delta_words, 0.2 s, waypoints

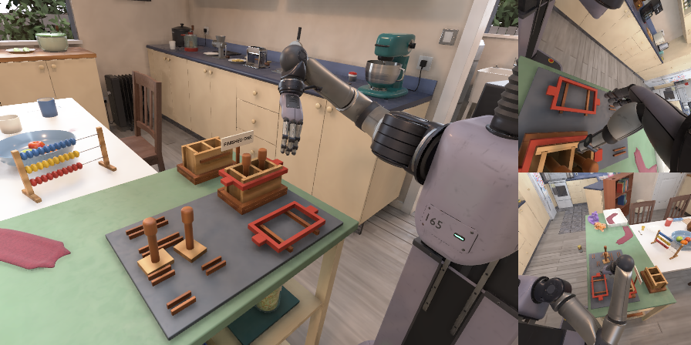R 91 292 702, -12 99 10, 8 11 -99, 81, tips 12 -10 103, 18 89 104, 3 89 105, -10 90 102. Base. Camera 514, 2 48 88, 100 -5 0

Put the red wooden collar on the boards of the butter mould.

R right 50 down 31 near 33 tipnear 1 ccw 8 tipright 8t500499501i500500500m500500500r500500500 B500500500
